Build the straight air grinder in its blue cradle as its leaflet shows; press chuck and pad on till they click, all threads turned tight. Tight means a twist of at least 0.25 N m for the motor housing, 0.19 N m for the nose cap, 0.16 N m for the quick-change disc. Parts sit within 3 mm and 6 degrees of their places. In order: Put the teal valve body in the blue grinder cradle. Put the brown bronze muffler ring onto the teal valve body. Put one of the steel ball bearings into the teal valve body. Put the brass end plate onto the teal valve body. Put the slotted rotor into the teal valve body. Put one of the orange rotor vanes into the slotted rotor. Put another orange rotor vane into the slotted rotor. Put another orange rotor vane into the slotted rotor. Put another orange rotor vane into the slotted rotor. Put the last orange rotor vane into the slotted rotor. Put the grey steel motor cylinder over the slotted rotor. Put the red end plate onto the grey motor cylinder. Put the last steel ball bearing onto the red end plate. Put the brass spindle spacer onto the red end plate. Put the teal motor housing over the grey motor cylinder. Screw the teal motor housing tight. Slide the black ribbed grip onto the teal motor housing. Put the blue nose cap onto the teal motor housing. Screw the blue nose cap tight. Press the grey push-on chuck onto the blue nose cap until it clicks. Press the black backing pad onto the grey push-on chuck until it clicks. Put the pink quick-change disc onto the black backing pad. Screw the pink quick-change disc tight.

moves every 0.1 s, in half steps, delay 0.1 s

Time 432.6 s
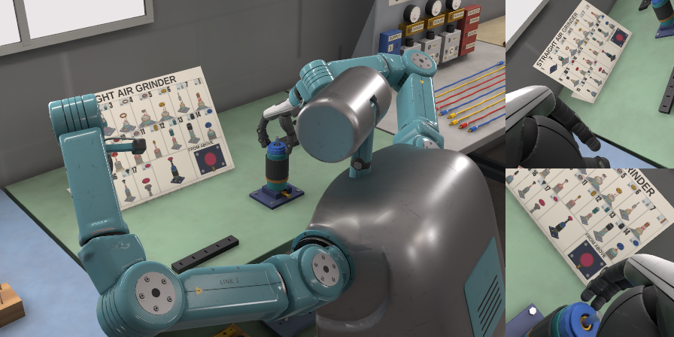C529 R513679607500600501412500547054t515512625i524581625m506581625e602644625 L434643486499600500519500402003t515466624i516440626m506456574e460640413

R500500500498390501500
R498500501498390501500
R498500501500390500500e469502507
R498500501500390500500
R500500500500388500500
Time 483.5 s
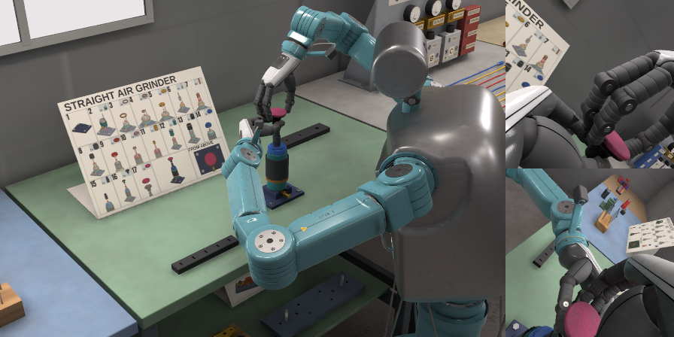C529 R513656607500600500418500442046t515516624i524577625m507578625e564631683 L512663607577503563563500423005t516467624i516439625m507455563e506678489

Rt502520496i499493499m499491497
Rt502525495i499489499m499487497
R498500499500510500500t501523495i499490498
R498500499500522500500t501525493i499487497m500485496
R500500500500528500500e510474491
R500498500500530500500i499489498
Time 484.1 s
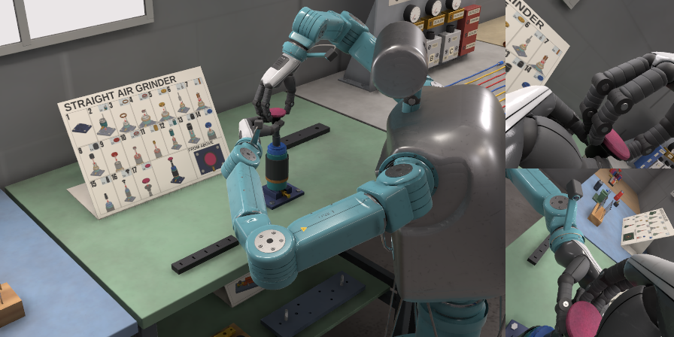C529 R513656607501600500412501453041t515520624i524574625m506577625e565628682 L512663607577503563563500423005t516467624i515439625m507455563e506678489

R500498500500530500500t502525494
R500498500500530500500
R500498500501528502500
R500498500501528502500
R500498500500530500500t505524494i498490498
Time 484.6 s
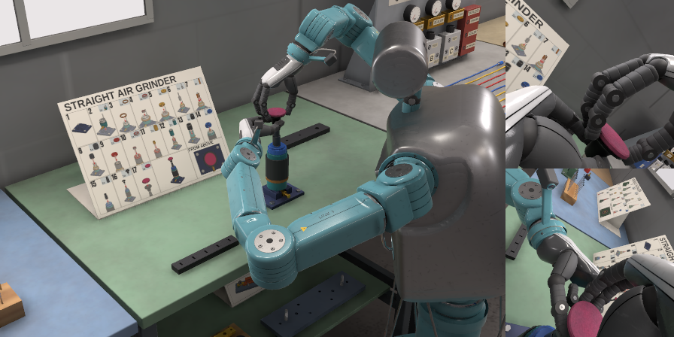C529 R513656607500600500403500477041t513520624i525574625m507577625e566623679 L512663607578503563563500422004t516466623i515438625m507455563e506678489

R500498500500530500500
R500498500500522500500 Lt503471486i506532484m500500499
R500498500502514499500t506523495m499486497
R500498500500510500500
R500498500501510502500i498491499
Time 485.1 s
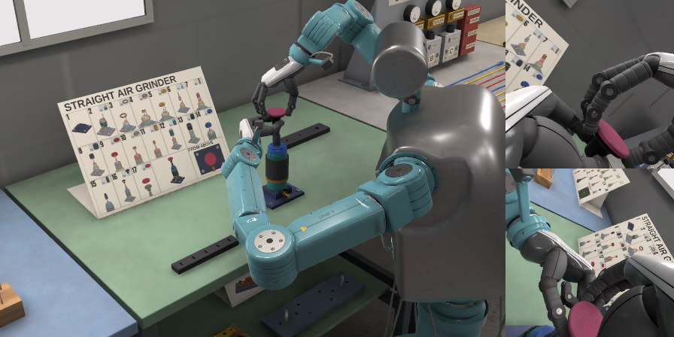C529 R513656607501600500400501494040t513520624i524574625m506577625e566620675 L512663607578503563563500422004t516465623i516437625m507455562e506678489

R501498502501512502500t506522495
R500498500500512500500t506521495 Lt503473488i505532484
R500498500500510500500t506520495m500486496
R500498500500510500500t506519496i498491498m500487496
R502498499502510499500
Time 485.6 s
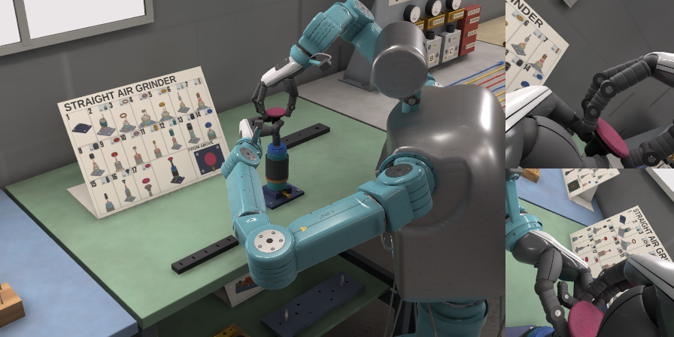C529 R512656607500600500400500503041t514520624i524574625m507577626e566619674 L512663607578503563563500422003t516464623i516437626m507455562e506678489

R502498499500512500500
R500498500500512500500
R500500500500498500500 L500500500500500500500
hold
hold
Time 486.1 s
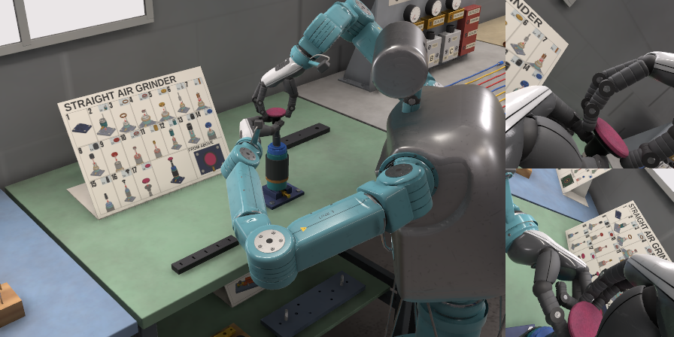C529 R512656607500600501400500505040t515520624i524573625m507576625e565618673 L513663607578503562562500422003t516464623i516437626m507455562e506678490

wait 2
Rt505522495m499487497 Lt502479492i504525489
Ri499491498 L498500499t501493498i501509497
Lt500501500i501500500
Li501499500
Lt500502500i500499500
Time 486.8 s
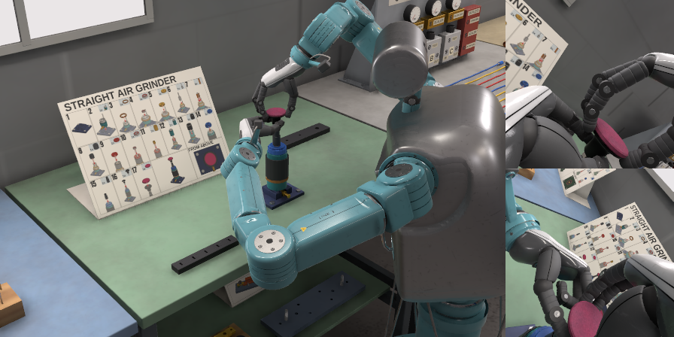C529 R512656607500600501400500505040t516520624i524574625m506576625e565618673 L512663607578503562562500422006t516466623i516435626m507455562e506678489

R500498500500500500500 Lt500501500i500498500
R502498499500488500500t501521495m500489497 L497500497t500505500i500495500m500501502e502510501
R502498499500476500500 L494500493t500513501i500490500m500501506e504514499
R500498500500472500500t499520495 L486500487t500514501
R500498500500470500500t498514497i499495499m501492498 L478500481t500509501m500500506
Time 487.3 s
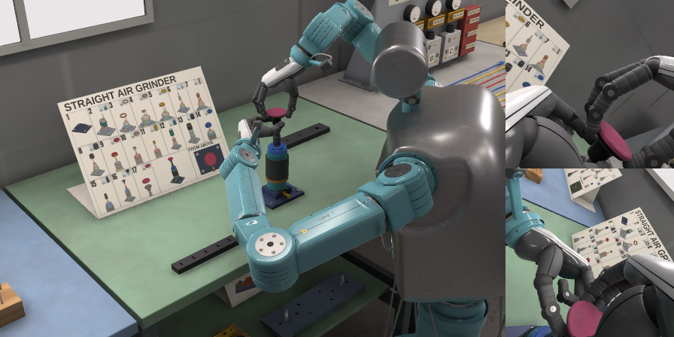C529 R513657607500600501400500494040t518520624i524573625m506575625e565621676 L511663606578503563563500422019t516476624i516427626m507456566e507680489

R500498500500470500500 L467498474m499500506
R500498500500472500500 L462500469
R500498500500482500500t500518496i499493499m500491497 L461500468m500501503e510520493
Rt500521496i499491499m500489497 L464500471
Rt500523494i499490498m500487496 L472500477m500500501
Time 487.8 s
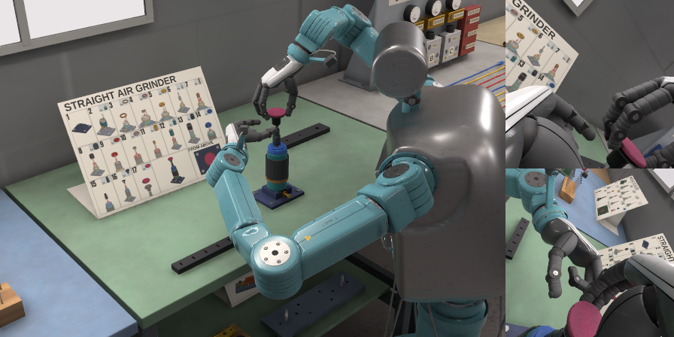C529 R513656607500600501404500473040t516520624i524574625m507576625e565625679 L502663599578503563563500422027t515482624i516424626m506456573e509684486

Rt500523494 L480500483i499501500
L489500491
Rt501522495
hold
Rt501521495i499492498m499488496 L500500500
